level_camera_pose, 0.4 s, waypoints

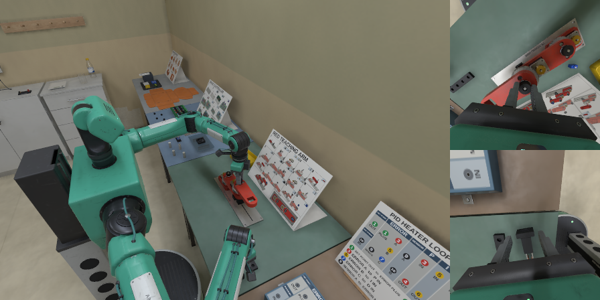R 14 855 439, 0 100 0, -85 0 -52, 57. L 35 749 817, 0 100 0, 35 0 94, 25. Base. Camera 1713, -3 58 81, 100 4 0
R503714360500600500415500448057 L509687454500600500535500594025 B500500500

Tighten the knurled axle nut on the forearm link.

L509687454500600500567500574035
